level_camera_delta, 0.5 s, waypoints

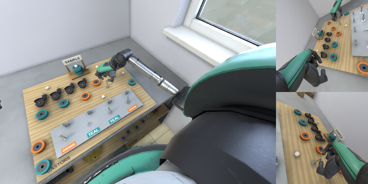R -166 487 426, -8 100 2, -97 -9 24, 11, tips 18 28 106, 17 66 108, 6 44 74, -10 40 66, -21 39 59. L -515 400 155, 1 100 -1, -26 0 -97, 12, tips 17 -28 107, 17 -66 108, 7 -44 74, -10 -40 66, -22 -39 59. Base. Camera 555, 4 81 58, 100 -5 0

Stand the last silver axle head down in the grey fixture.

R501520500500500500491t500505500i501491500m500500500r500500500l500500500 L500500500500500500499t500501500i501500500m500500500r500500500l500500500 B500500500
